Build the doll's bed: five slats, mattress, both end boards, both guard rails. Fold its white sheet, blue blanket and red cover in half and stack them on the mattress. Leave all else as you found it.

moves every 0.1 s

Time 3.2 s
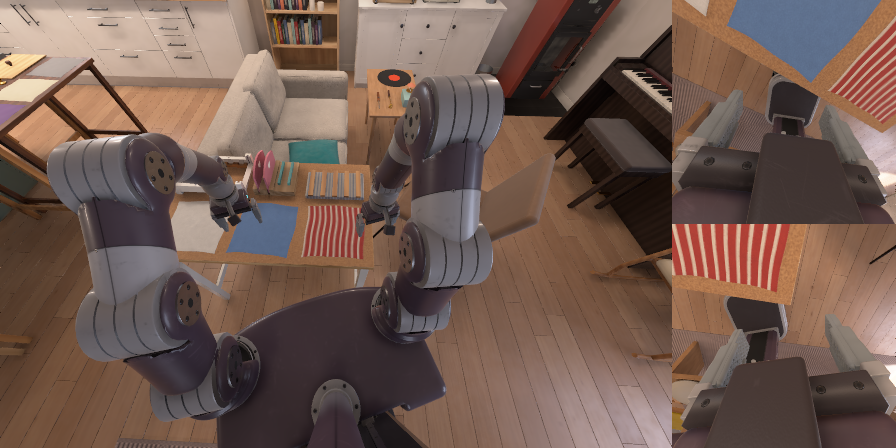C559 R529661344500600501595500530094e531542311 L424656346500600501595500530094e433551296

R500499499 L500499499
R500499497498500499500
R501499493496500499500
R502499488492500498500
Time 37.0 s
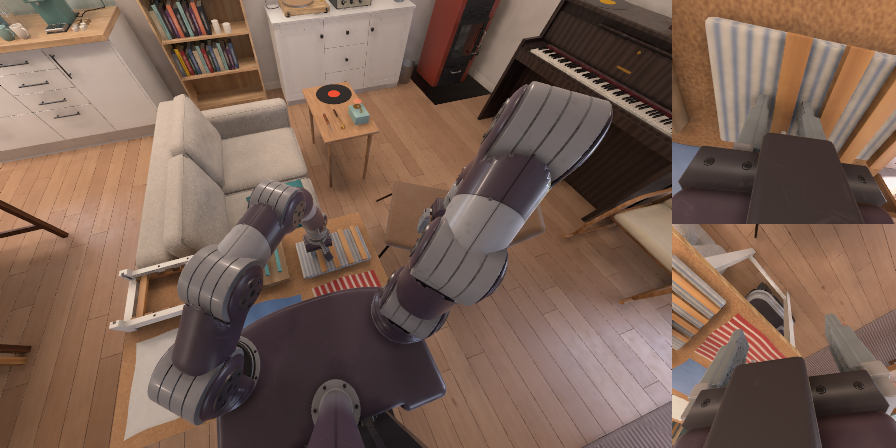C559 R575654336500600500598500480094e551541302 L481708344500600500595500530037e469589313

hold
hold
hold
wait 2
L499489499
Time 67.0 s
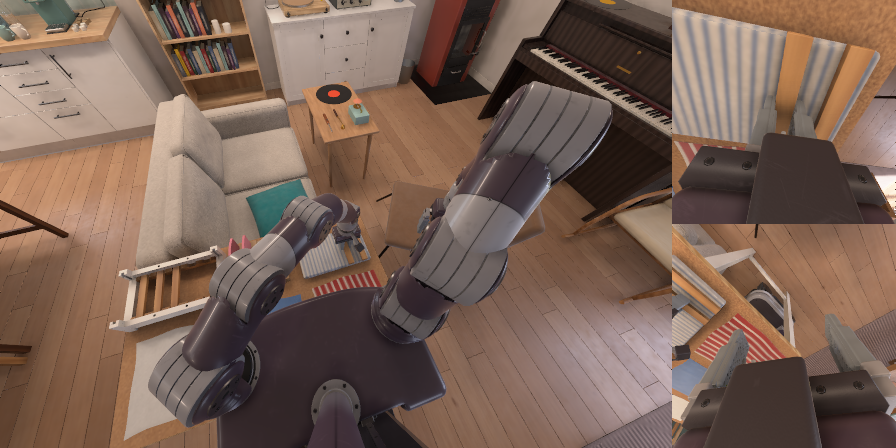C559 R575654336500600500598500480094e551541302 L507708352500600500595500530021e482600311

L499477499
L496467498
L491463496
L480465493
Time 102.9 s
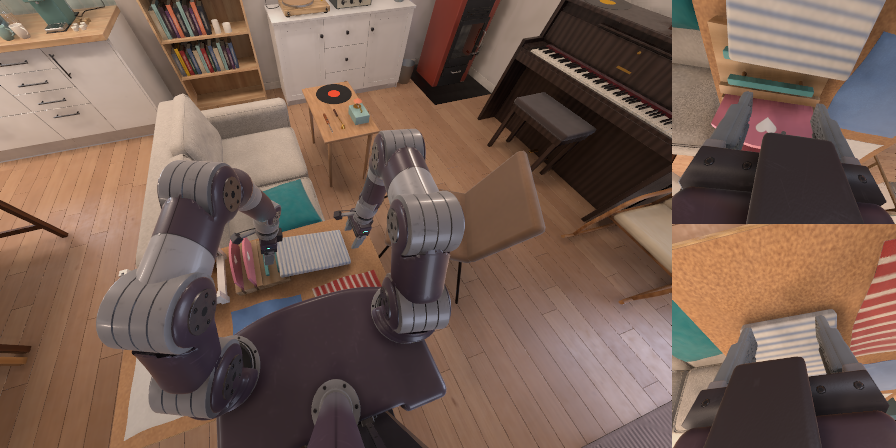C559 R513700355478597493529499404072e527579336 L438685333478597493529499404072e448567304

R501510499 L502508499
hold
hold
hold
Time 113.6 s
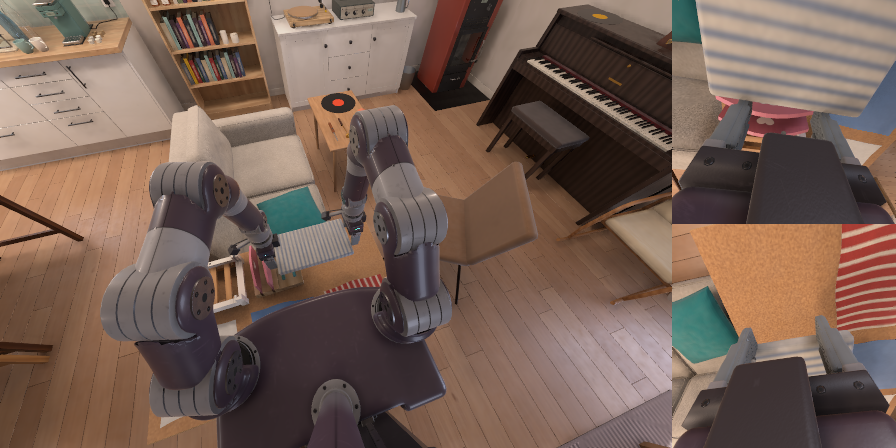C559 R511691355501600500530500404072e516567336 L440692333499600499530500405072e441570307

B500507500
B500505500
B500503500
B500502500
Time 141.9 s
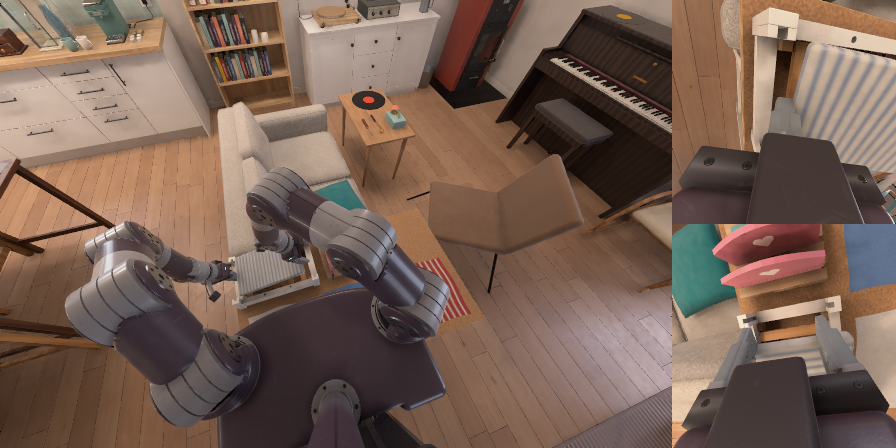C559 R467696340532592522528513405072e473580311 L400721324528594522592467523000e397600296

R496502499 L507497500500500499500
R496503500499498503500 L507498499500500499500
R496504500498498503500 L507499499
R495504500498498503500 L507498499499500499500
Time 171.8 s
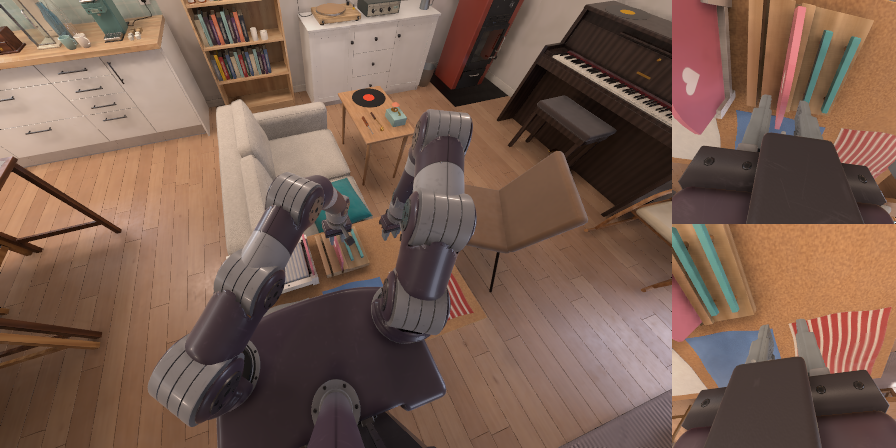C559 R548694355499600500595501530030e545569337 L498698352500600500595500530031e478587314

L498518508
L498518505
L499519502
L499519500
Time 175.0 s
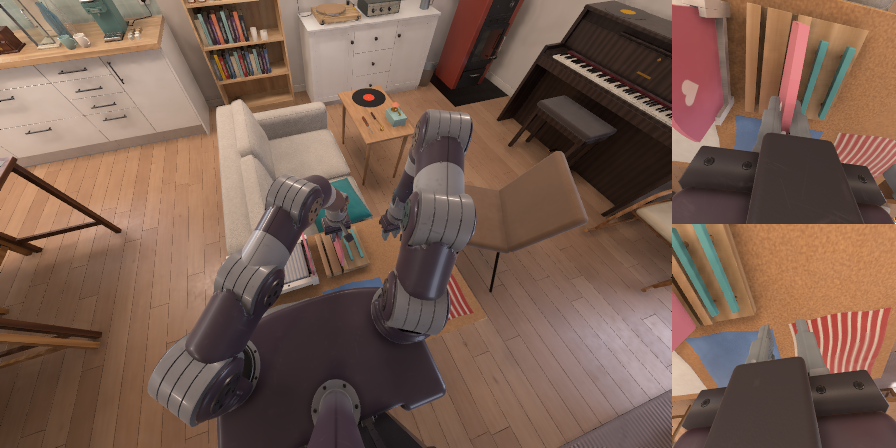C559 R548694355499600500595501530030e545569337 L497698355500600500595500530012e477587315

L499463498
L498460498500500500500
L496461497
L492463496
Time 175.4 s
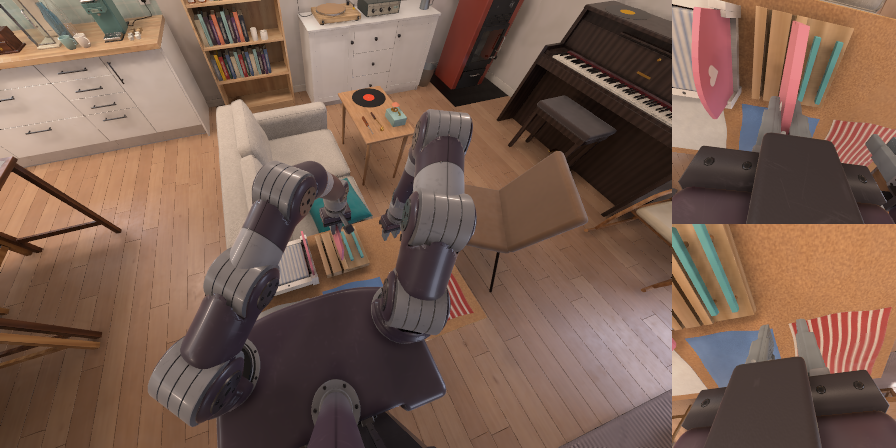C559 R548694355499600500595501530030e545569337 L497684355501600500595499530012e475575311

L486466494
L478471491
L473475488
L469479487
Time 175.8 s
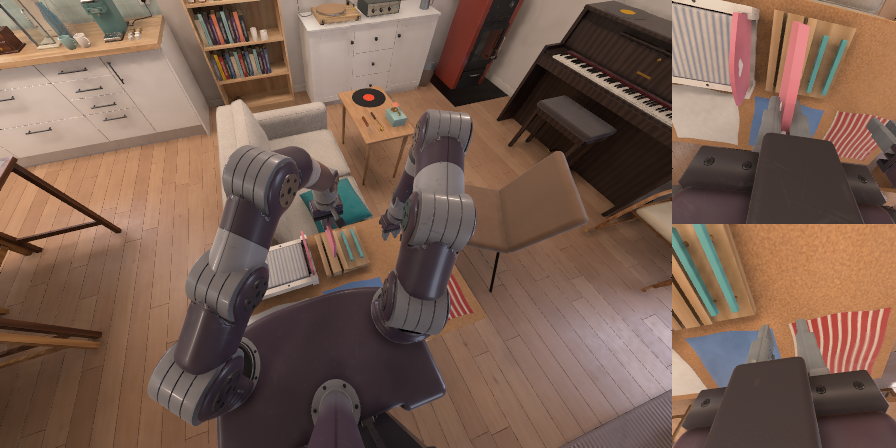C559 R548694355499600500595501530030e545569337 L489670352501600500595499530012e469563306

L467483486
L465490486
L463494486
L462497486
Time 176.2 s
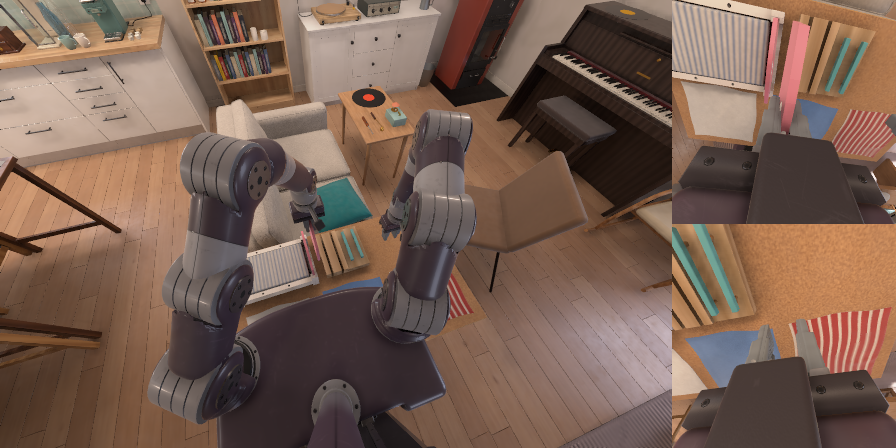C559 R548694355499600500595501530030e545569337 L476665347501600500595499530012e460555303

L461499485
L461500485
L462500486
L462501486
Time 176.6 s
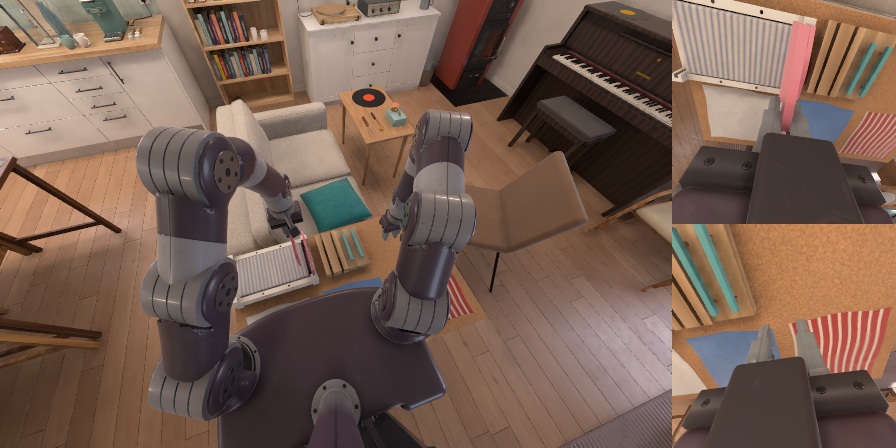C559 R549694355499600500595501530030e545569337 L458665341501600500595499530012e452551301

L462503486
L462505486
L462508486
L462509487500500500500
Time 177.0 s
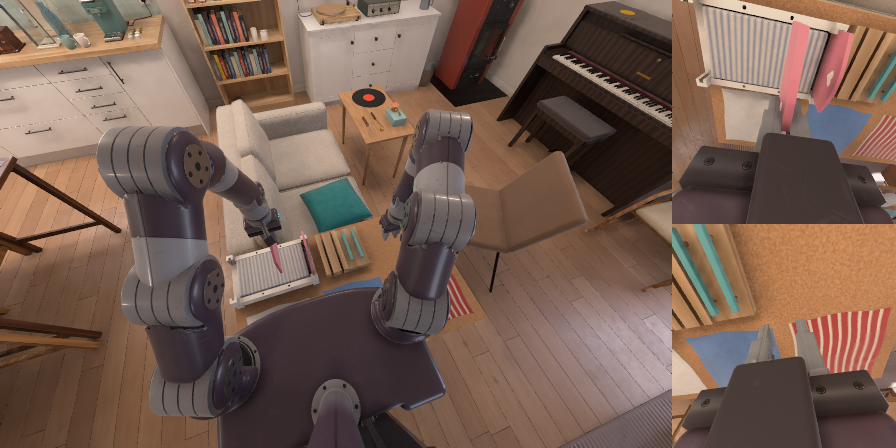C559 R549694355499600500595501530030e545569337 L445667337501600500595499530012e442550300

L463510487
L463510486
L463510486
L463510487
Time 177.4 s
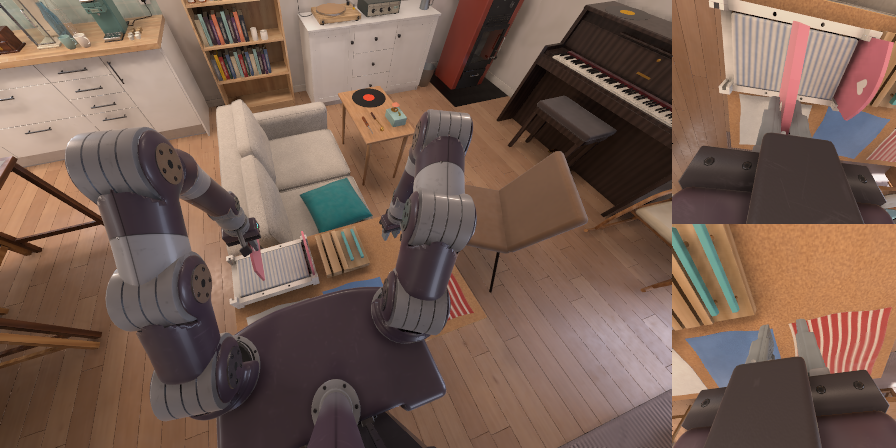C559 R549694355499600500595501530030e545569337 L427672331501600500595499530012e432552301

L463510487
L463510487
L462511487
L461512487
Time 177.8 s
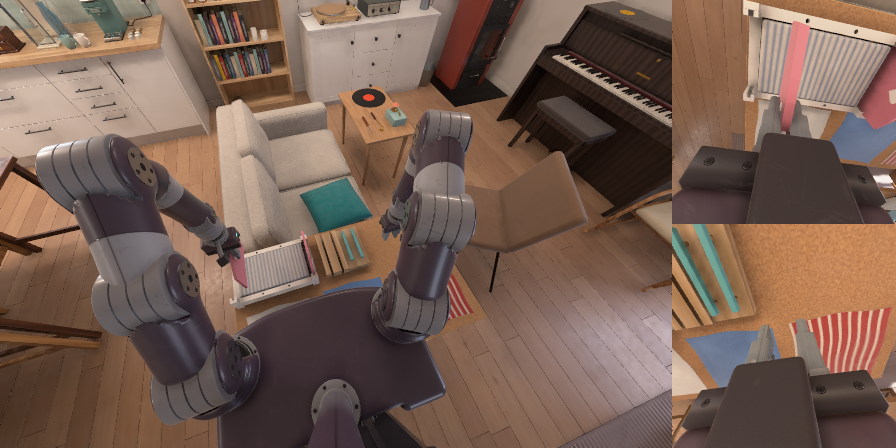C559 R549694355499600500595501530030e545569337 L412677326501600500595499530012e421555301

L460514486
L466517488
L475519491
R500499499 L486519495
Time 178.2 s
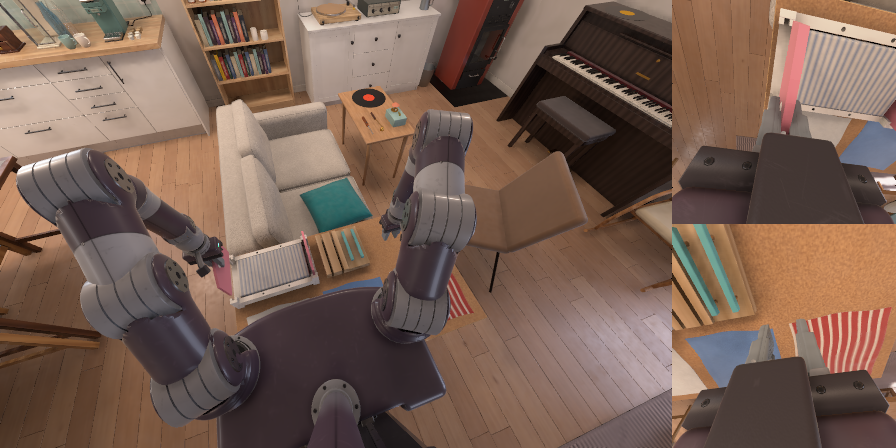C559 R549694355500600500595501530030e546569338 L398684322501600500595499530012e410561301

L495517497
L499510499
hold
hold
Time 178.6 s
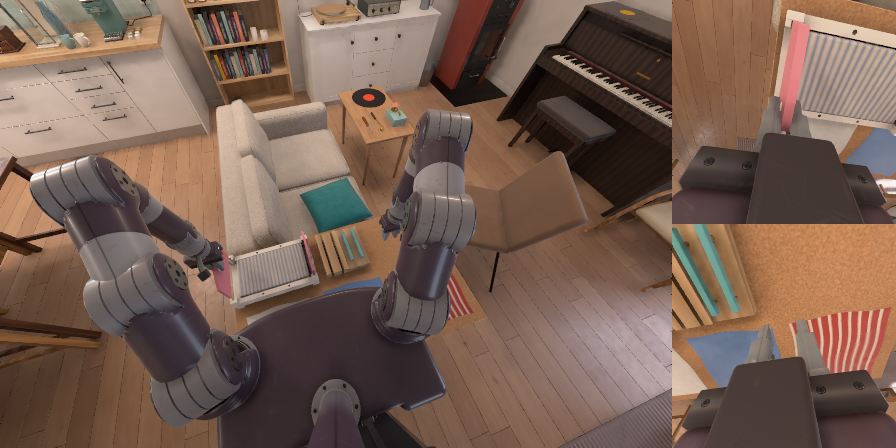C559 R549694355500600500595501530030e545569337 L396689321500600500595500530012e408565302

hold
L500501499
L500503499
L501504499
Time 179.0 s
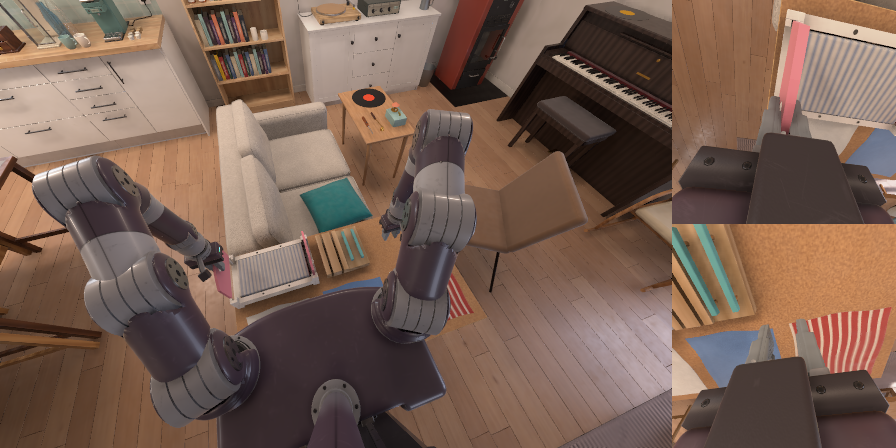C559 R549694355500600500595501530030e545569337 L396690321500600500595500530012e408566303

L501504499
L500505498
L500505498
L500504499
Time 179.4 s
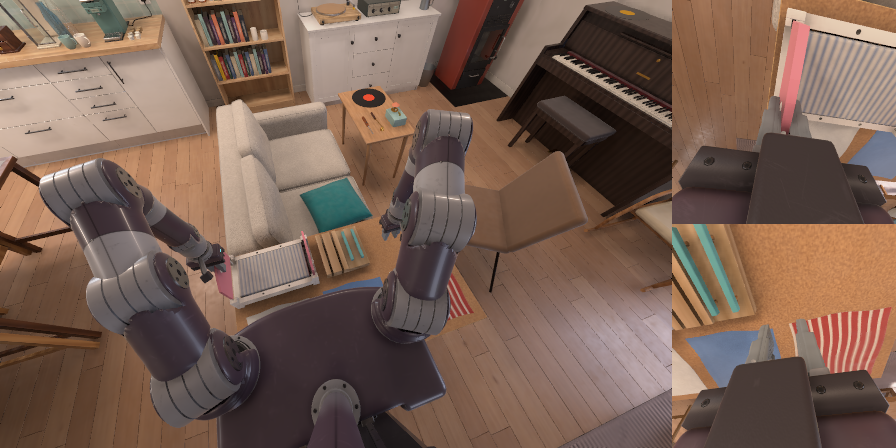C559 R549694355500600500595501530030e545569337 L396692321500600500595500530012e407568304

L500504499
L500505499
L500505499
L501504499
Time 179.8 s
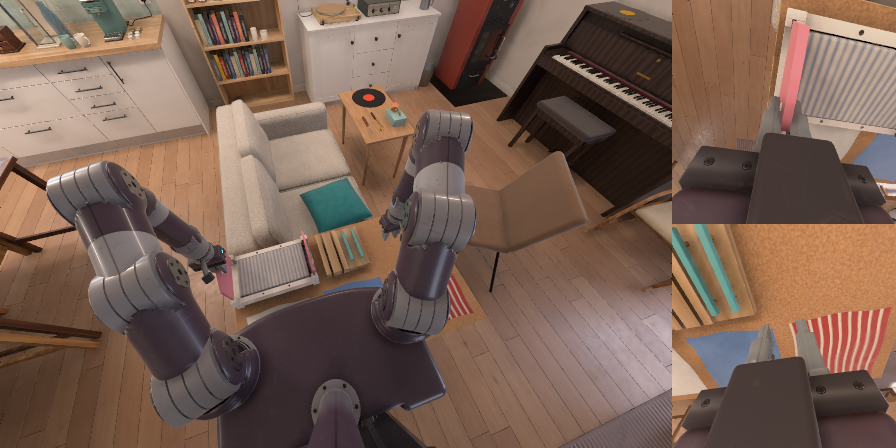C559 R549694355500600500595501530030e545569337 L396695321500600500595500530012e406570305

L501504499
L500505499
L500505499
L500504499
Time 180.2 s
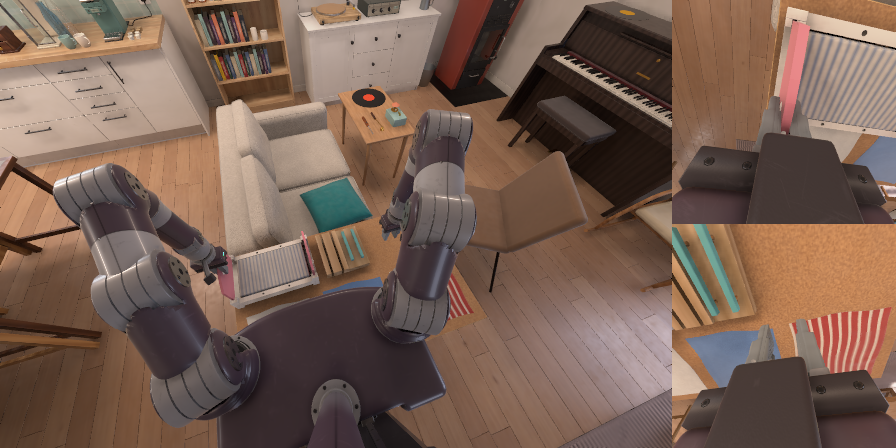C559 R549694355500600500595501530030e545569337 L396697321500600500595500530012e406572306

L500504499
L500505499
L500505499
L500504499
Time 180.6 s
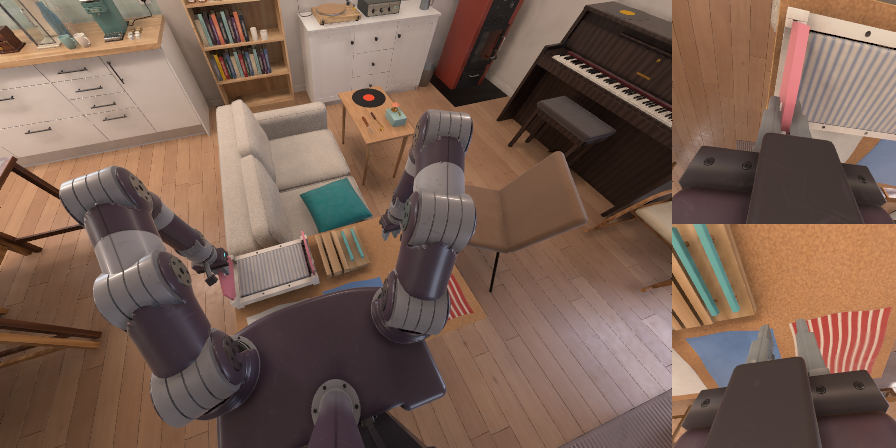C559 R549694355500600500595501530030e545569337 L396700321500600500595500530012e405575306

L500504499
L501504499
L501505499
L500505499
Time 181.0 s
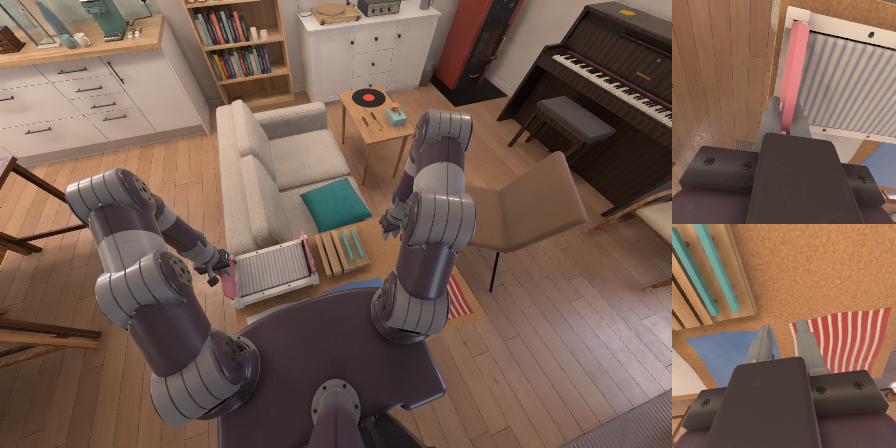C559 R549694355500600500595501530030e545569337 L396702321500600500595500530012e405577307

L500505499
L500504499
L500504499
L500504499
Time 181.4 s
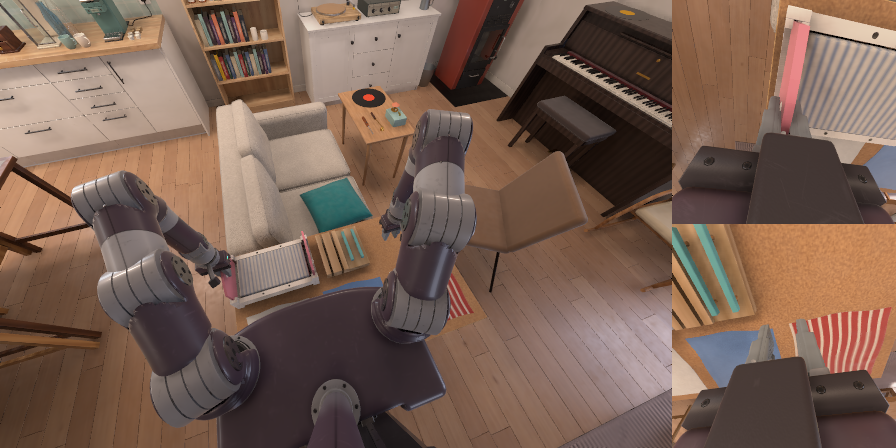C559 R549694355500600500595501530030e545569337 L396705321500600500595500530012e404579308

L500505499
L500505499
L500499499
hold
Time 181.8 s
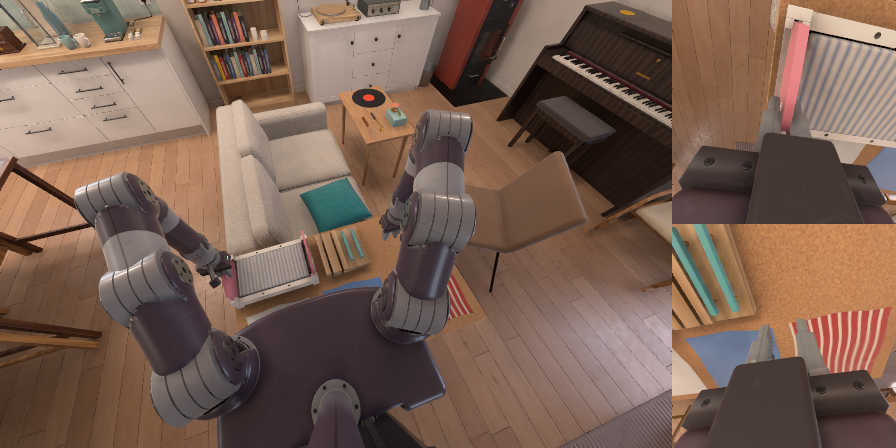C559 R549694355499600500595501530030e545569338 L396706321500600500595500530012e404580309

hold
hold
hold
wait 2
L501500499
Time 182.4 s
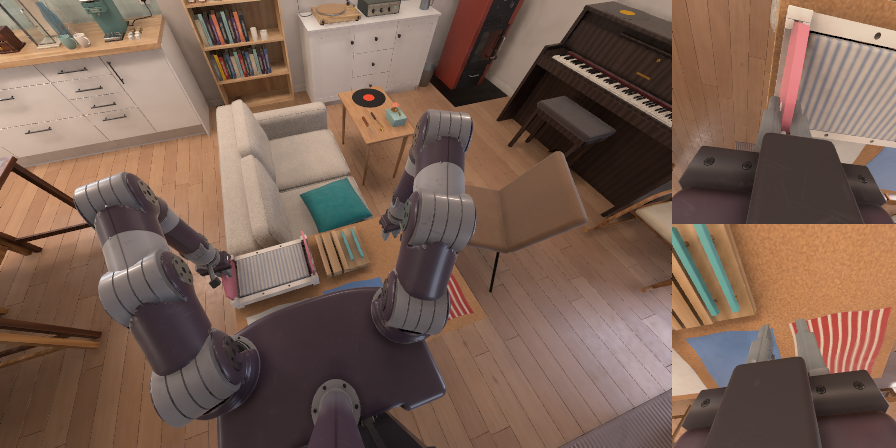C559 R549694355500600500595501530030e545569337 L396706321500600500595500530012e404580308

L501502499
L500503499
L500503499
hold
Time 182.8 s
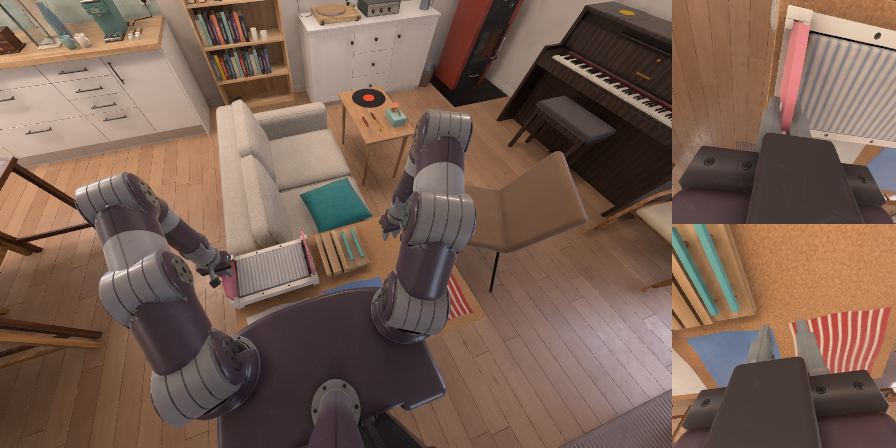C559 R549694355499600500595501530030e545569338 L396706321500600500595500530012e404580309

hold
hold
hold
hold
L500501499500500500518
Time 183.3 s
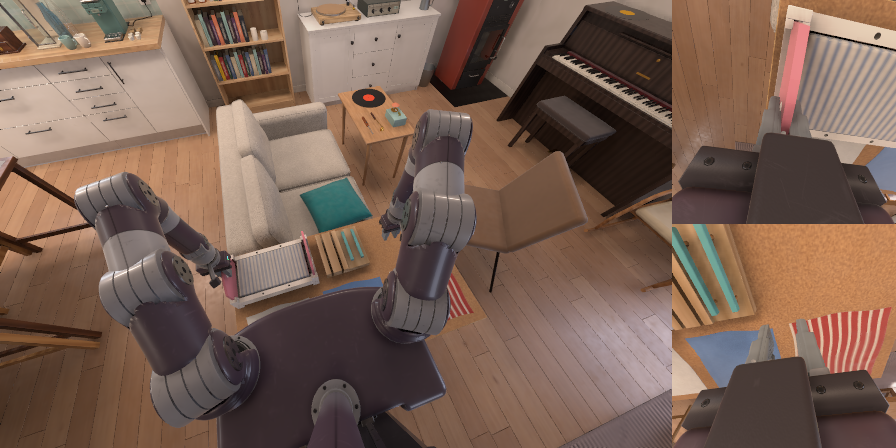C559 R549694355499600500595501530030e545569338 L396706321500600500595500530012e404580309

L500502499
hold
hold
hold
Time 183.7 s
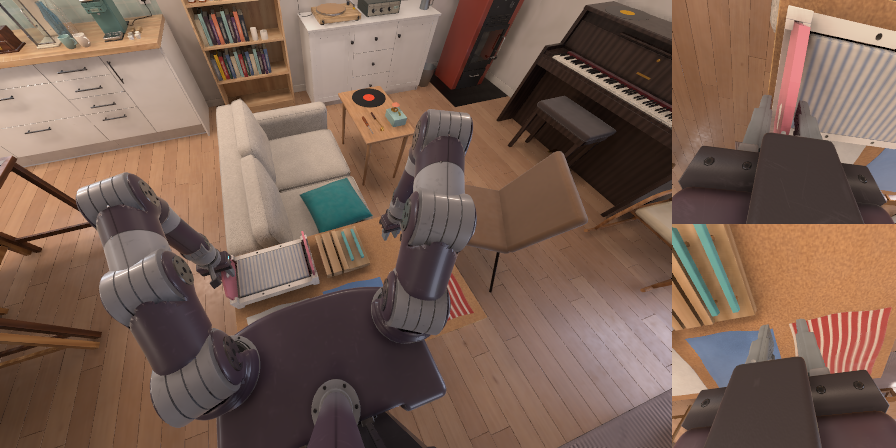C559 R549694355500600500595500530030e546569337 L396706321500600500595500530030e404581309

hold
hold
hold
R495501500 L500493500
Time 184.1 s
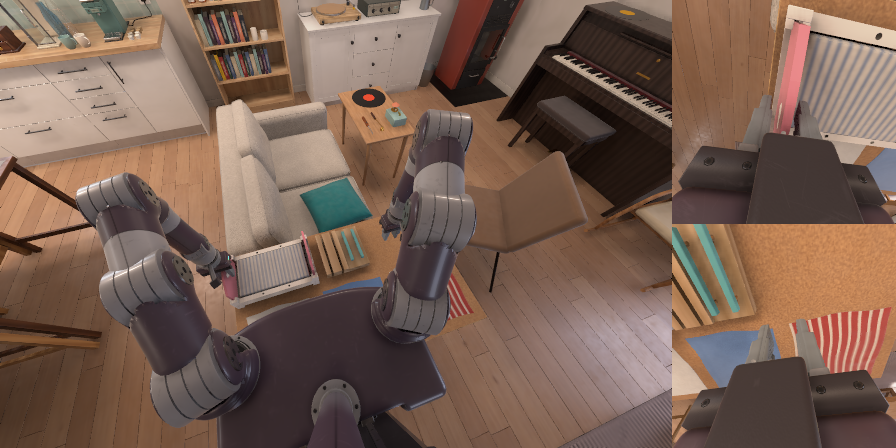C559 R549694355500600500595501530030e545569337 L396706321500600500595500530030e404581309

R489503501 L500485499
R483506501 L500476499
R478508502 L500471499
R476508503 L500469498
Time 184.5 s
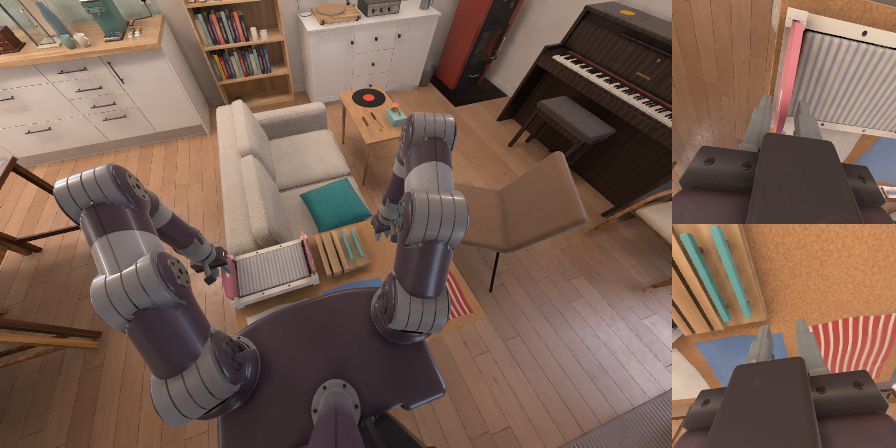C559 R540697356500600500595500530030e540572340 L396696321500600500595500530030e406572306

R476508502 L500470496500500499500
R476508503 L499474491
R476509503 L498479484500500500504
R477509503 L497486476
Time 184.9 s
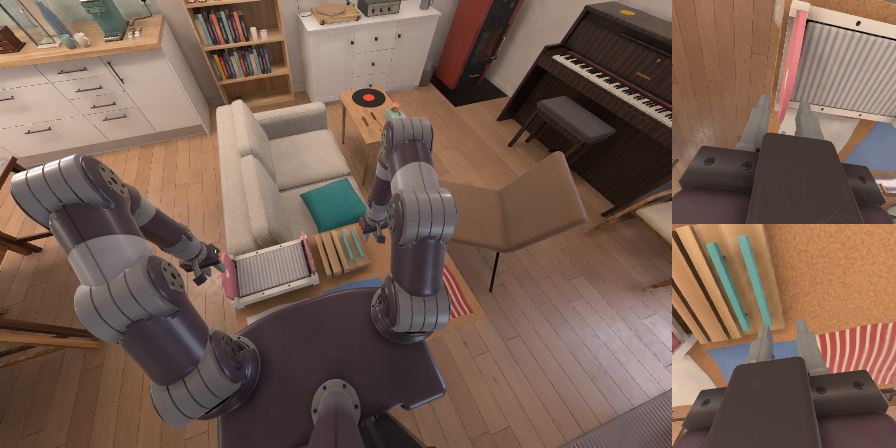C559 R531701358500600500595500530030e532575342 L396686318500600500595500530033e408562299

R479510503 L496491471500500500503
R482513503 L496492469
R485517503 L496492468499500499503
R489520504 L497492468
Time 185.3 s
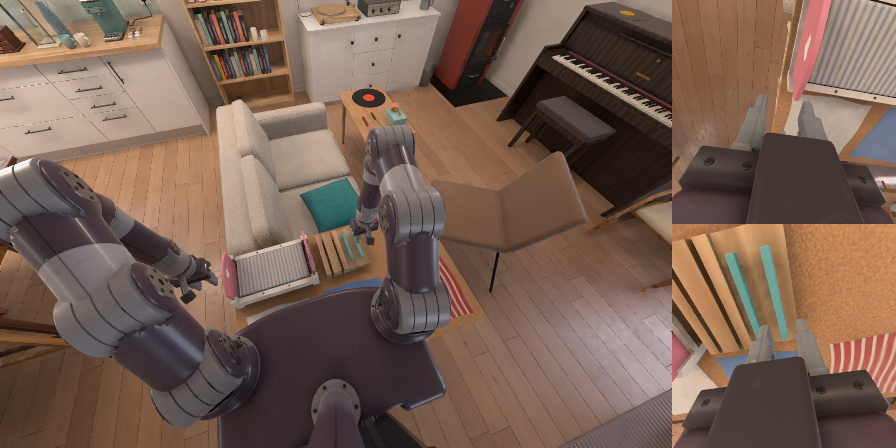C559 R523708360500600500595501530030e525581344 L394682303501600500595499530039e405557292

R492521504 L497493469500500500500
R495518503 L497494475
R496513502 L498496481
R498506501 L499498490
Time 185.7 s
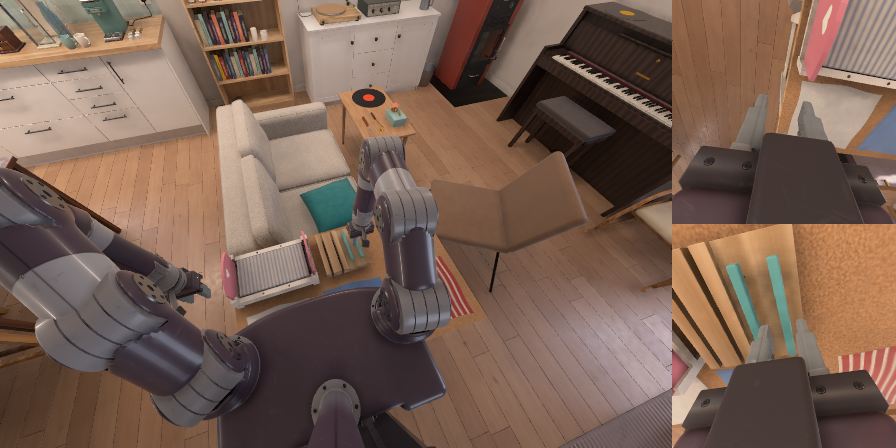C559 R520715361499600500595501530030e523589347 L392680294500600501595500530039e402554285

L501499496
hold
hold
R501500499
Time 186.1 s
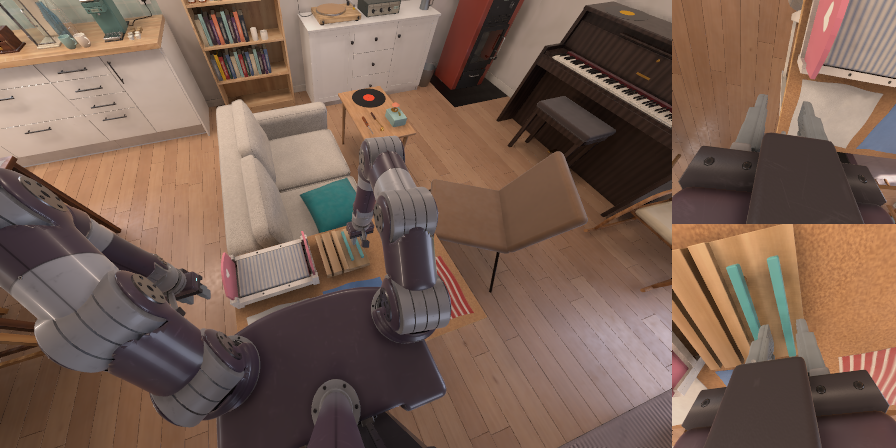C559 R520716361499600500595501530030e523590347 L392680294500600500595500530039e402554285

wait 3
R501499500
L501500499
R501499500
hold
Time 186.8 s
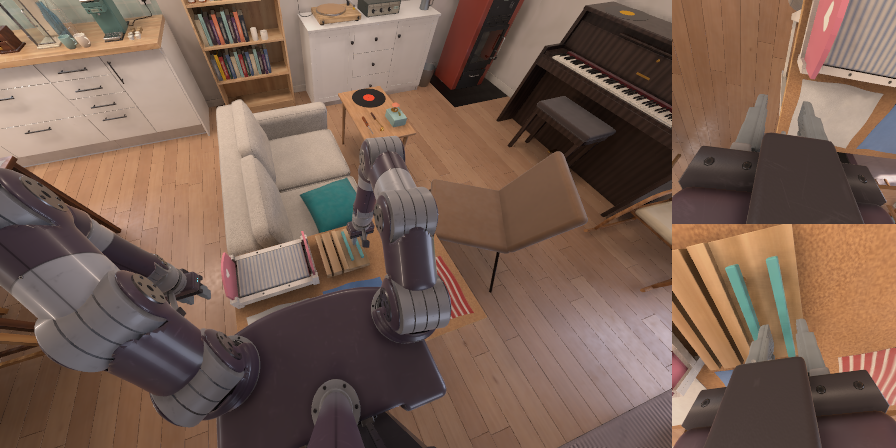C559 R521716361499600500595501530030e523590347 L393680294500600500595500530039e402554285

hold
R500502500
R500506501
R500510501
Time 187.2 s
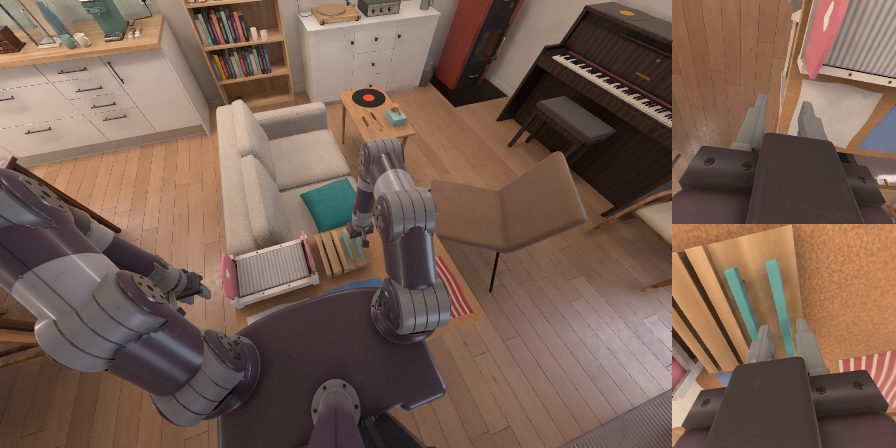C559 R521718362499600500595501530030e523591347 L393680294500600500595500530039e402554285

R500513501
R499514501
R499514500
R500511500
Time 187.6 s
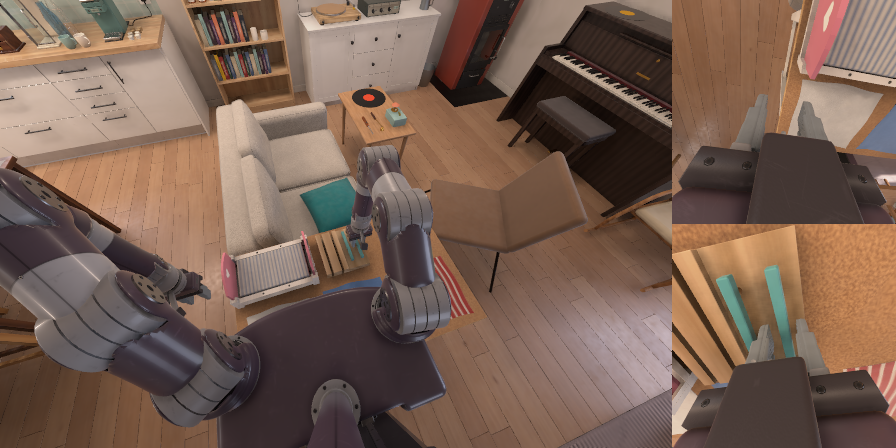C559 R520724362499600500595501530030e522597348 L393680294500600500595500530039e402554285

R501507500
R501503499
hold
hold
hold
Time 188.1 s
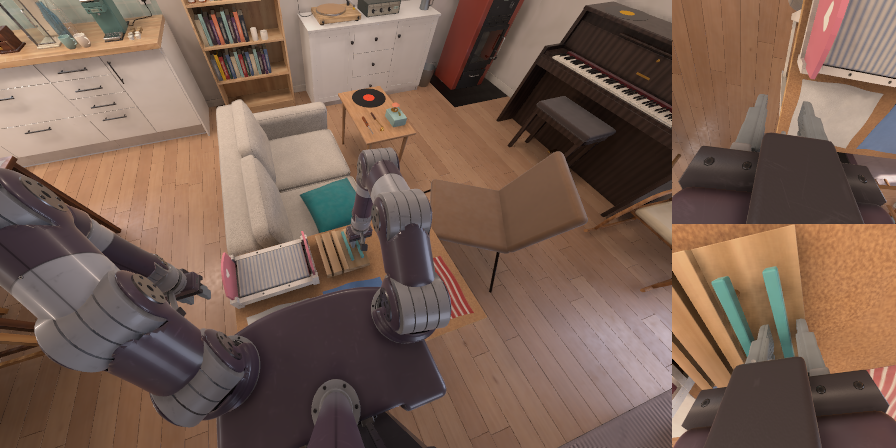C559 R520725362499600500595501530030e522599349 L393680294500600500595500530039e402554285

R500500500500500500470
hold
R501499499
hold
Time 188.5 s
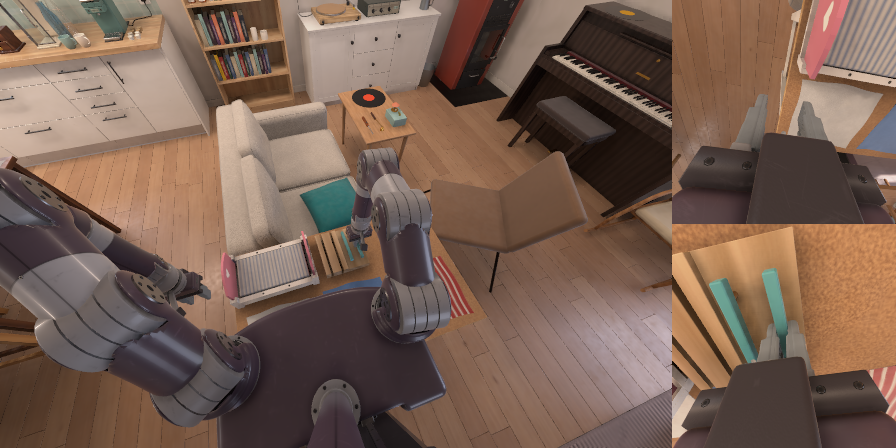C559 R520725363499600500595501530011e522599349 L393680294500600500595500530039e402554285

hold
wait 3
R500497499
R500495499
R500493499
